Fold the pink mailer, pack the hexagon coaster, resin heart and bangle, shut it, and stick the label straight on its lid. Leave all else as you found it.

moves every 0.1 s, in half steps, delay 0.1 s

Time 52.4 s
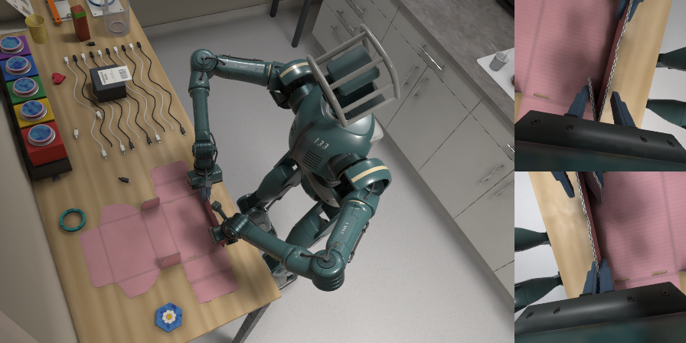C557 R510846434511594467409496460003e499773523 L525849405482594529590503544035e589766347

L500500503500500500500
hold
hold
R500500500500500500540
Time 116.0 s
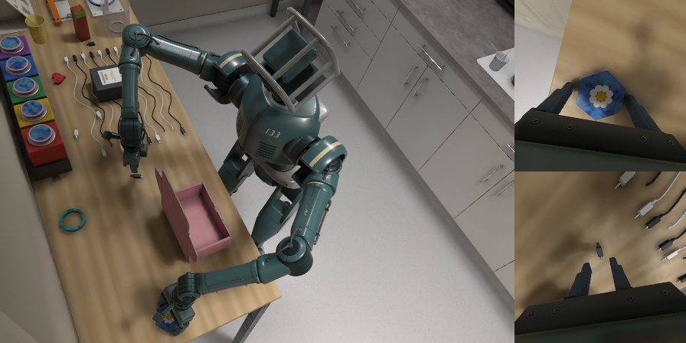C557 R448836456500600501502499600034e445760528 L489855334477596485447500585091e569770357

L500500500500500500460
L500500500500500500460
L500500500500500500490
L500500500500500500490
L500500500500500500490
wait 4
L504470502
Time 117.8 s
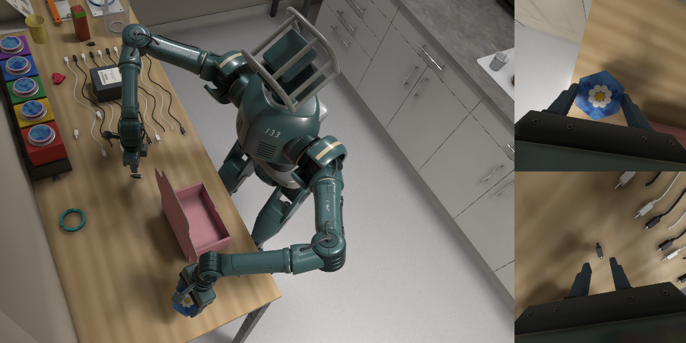C557 R448836456500600500502500600034e445759528 L504825340476596485448500586077e587754355

L621488550502506499500e625506511
L614490561502506499500e622528516
L600492572502506499500e607540520
L552502589502506499500
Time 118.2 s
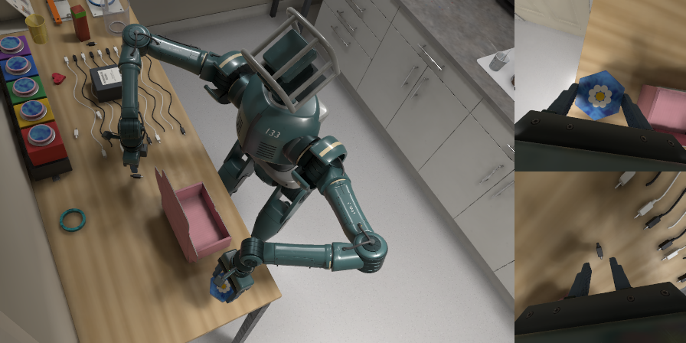C557 R448836456500600500502500600034e445760528 L529822352475596486452500588077e615755356

L501510608502508499500
L462516616500508497500
L442518614499506498500
L437520611500506500500e372466489
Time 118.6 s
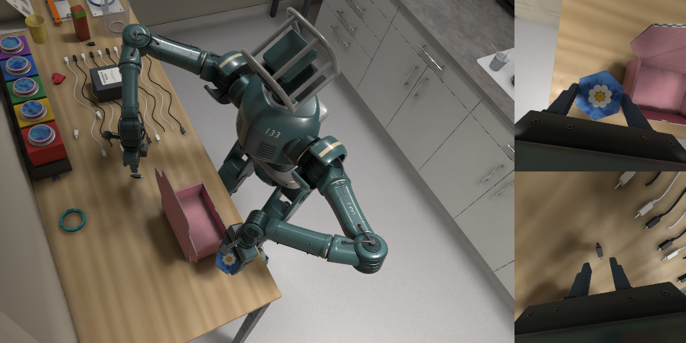C557 R448836456500600501502499600034e445760528 L529824375475596488457501590077e615756356

L436518609501506502500e369468498
L441516600e372482509
L448514589503504500500e387490518
L459512571
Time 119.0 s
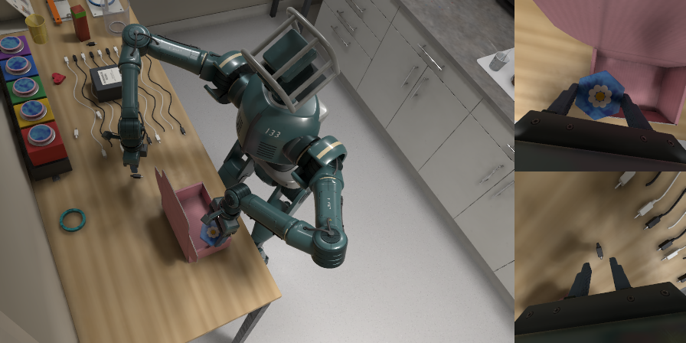C557 R448836456500600501502499600034e445759528 L516828397475596489460500592077e586750356

L470508552501504502500
L485504527
L496500508500500500500
hold
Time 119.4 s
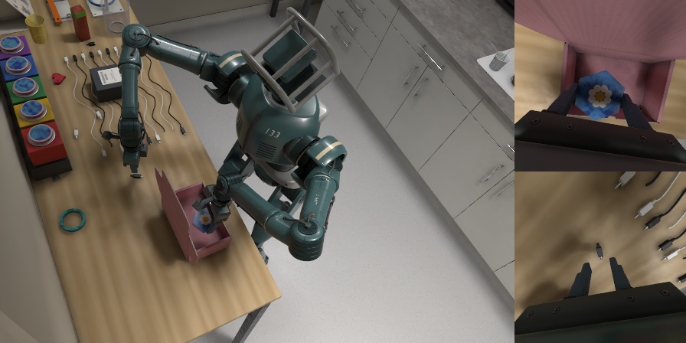C557 R448836456500600501502499600034e445760528 L511830407474596490462500593077e572750360

hold
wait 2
L499534498500502500500
L499568498
L499584498
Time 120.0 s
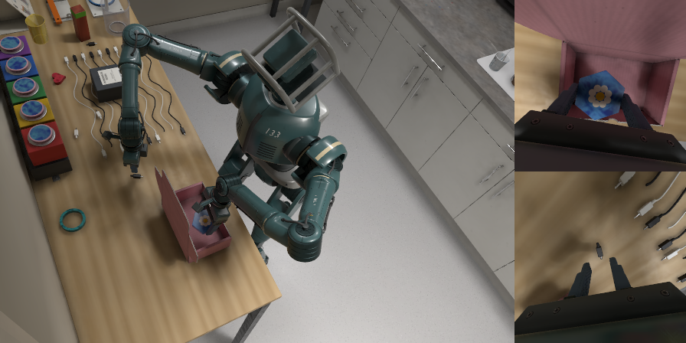C557 R448836456500600500502500600034e445760528 L511835407475596490463500593077e571751360

L499578498e478546497
L500562500e482532499
L500544500
L500532500
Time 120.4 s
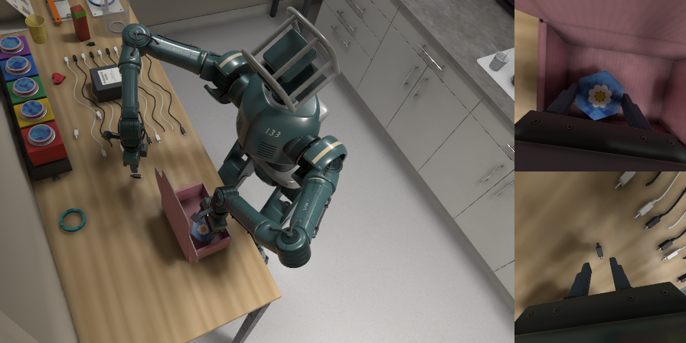C557 R448836456500600501502499600034e444759528 L511850407474596490463500593077e566761359

L500526500
L500516500
hold
hold
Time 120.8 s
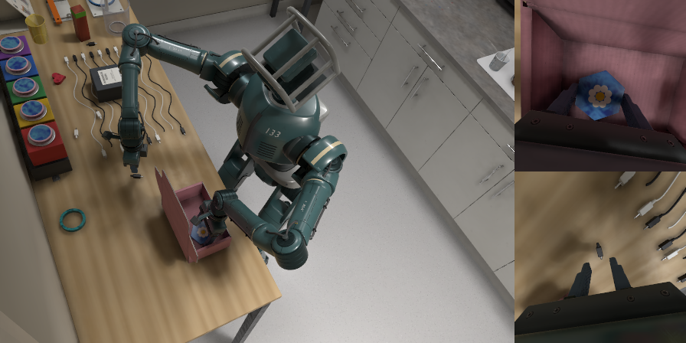C557 R448836456500600501502499600034e444759528 L511854407474596490463500593077e565765359

R475500530500502503532 L500502500500500500511
R450500562501504507500 L500496500
R431500590500506510500 L501470502
R421498600501508512500e529514592 L501438502
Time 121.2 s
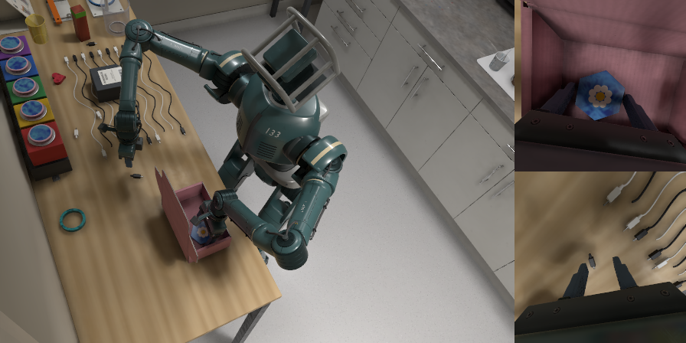C557 R441836465497600501504499600050e446760535 L511853407475596490463500593088e565765359

R416498607503508513500e536526594 L500412500e522438503
R414498608503508513500e539536589 L503398495e534430504
R413500609501510512500 L514408469500494500500
R414500608503510513500 L527432438500486500500
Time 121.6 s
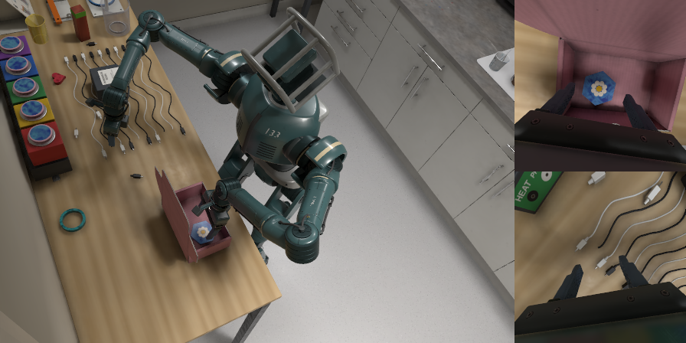C557 R423836489488599503511499599066e454766555 L511834406474596490462500593088e570753359

R413498606503508513500 L539460414502480499500
R413498606503508513500 L543480400502476499500e601502487
R412500608503508513500 L544488394502474499500
R413498606501508514500 L545488396499476498500
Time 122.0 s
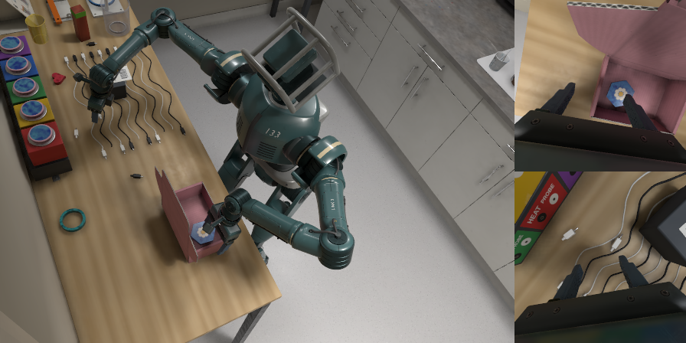C557 R405836514479598505517498598066e462772567 L519826386476596487448499586088e591750356

R414498608501508514500 L545490396499476498500
R413498606503508513500 L545490399502476499500
R413500606503510513500 L541490407502478499500e559512510
R412498602501510514500 L536492416499480498500
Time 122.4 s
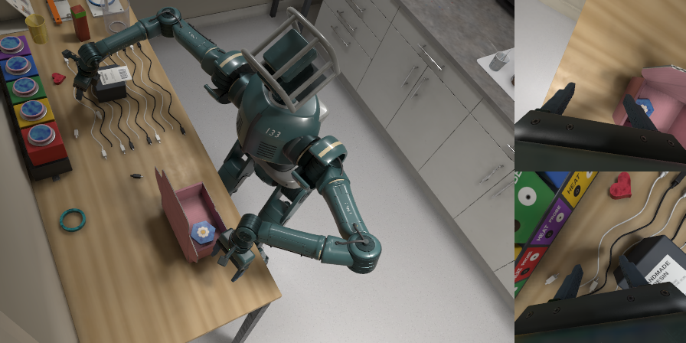C557 R387836538471595509524498597066e467774572 L528824363480597484434499575088e610755355

R417500598501508512500 L528492435499484498500
R425498586501506512500 L520494454499488498500
R439498568500504510500 L510498474
R454498549501504507500
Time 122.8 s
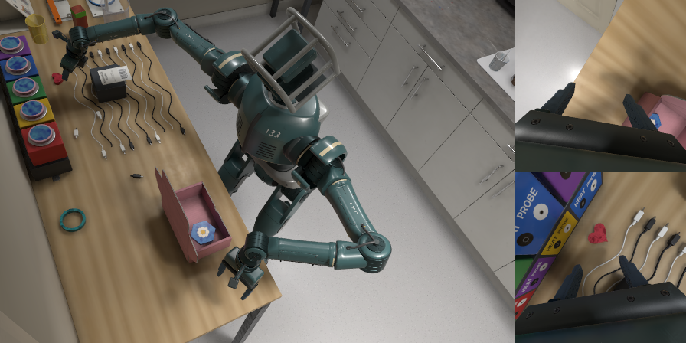C557 R371835560464592512529499596066e464773569 L534822351482597481426500567088e617757357

R476498524
L500500500
R499500498501500502500
hold
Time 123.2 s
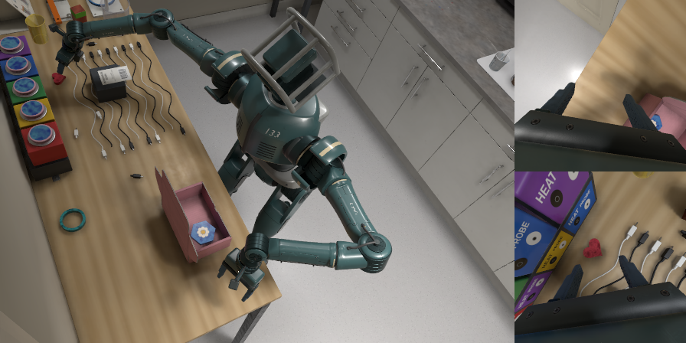C557 R367835565462592513531500595066e461772566 L534822350483597481426500567088e618757357

R496504498
R488516494501500504500
R478528492501500507500
R473538491501500507500
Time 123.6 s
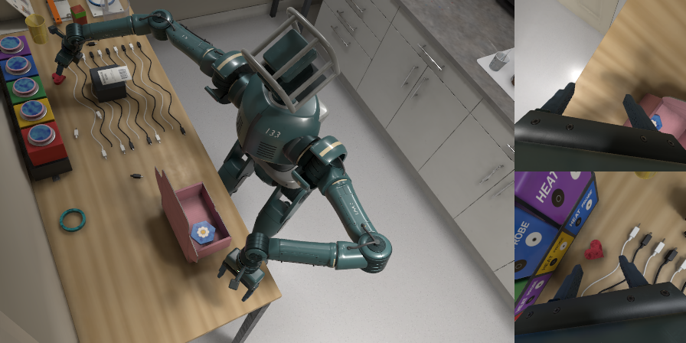C557 R365837564460591513531500595066e461772565 L534822350483597481426500567088e618757357

R471542489502500509500
R475538491
R481534495501500504500
R487532500
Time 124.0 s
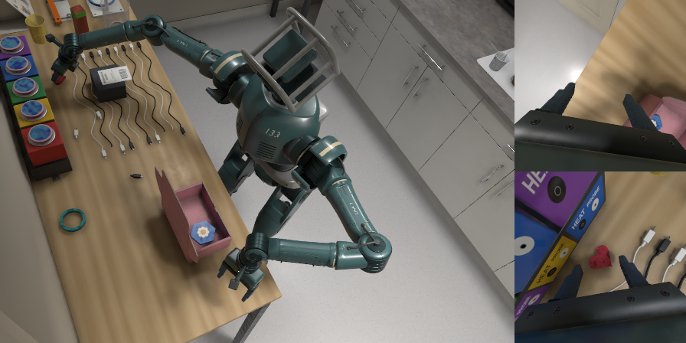C557 R359845562456588514531500595066e456774559 L534822350483597481426500567088e618757357

R491530502
R493528501
R493526501
R496516501
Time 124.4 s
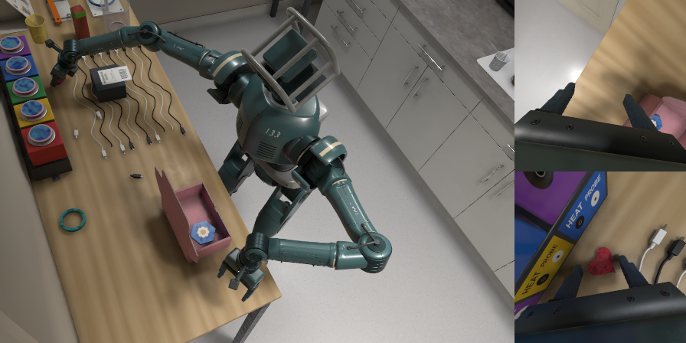C557 R357852562455588514531500595066e453777554 L534822350483597481426500567088e618757357

hold
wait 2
R500504500500500500460
R500504500500500500460
R500504500500500500460
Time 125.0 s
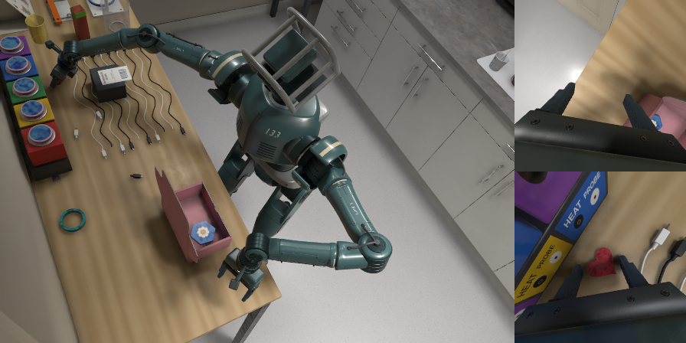C557 R357853562454588514530500595066e452778553 L534822350483597481426500567088e618757357

R500504500500500500460
R500504500500500500460
R500504500500500500490
R500504500500500500490
R500504500500500500490
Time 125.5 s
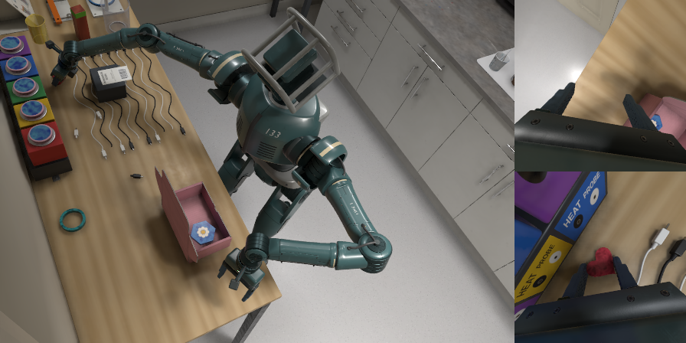C557 R357853562454588514531500595046e452778553 L534822350483597481426500567088e618757357

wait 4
R506472498
R513438495
R516412495
R519406492502500499500
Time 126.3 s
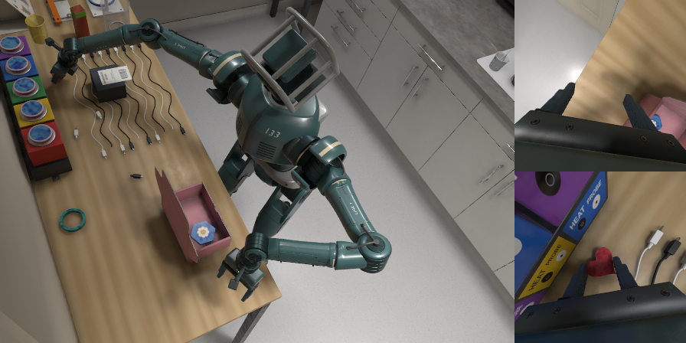C557 R358847562454588514531500595046e455775557 L534822350483597481426500567088e618757357

R534406476501494494500
R558414454501488492500
R582442433501482489500
R600474417502478483500
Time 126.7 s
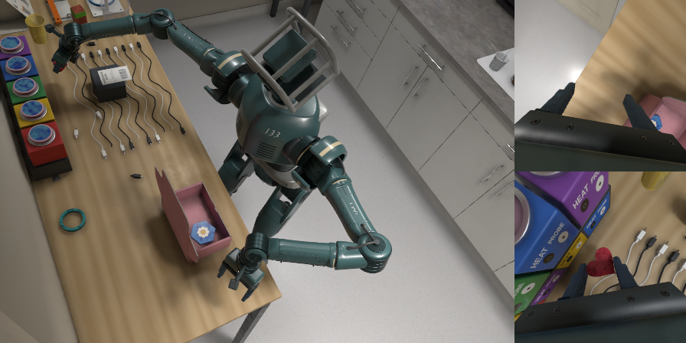C557 R366827556457589513527499596046e463772568 L534822350483597481426500567088e618757357

R606494409502476480500
R608498408501474479500e521512517
R611498408500474480500e515512509
R611496408500476480500e507506502
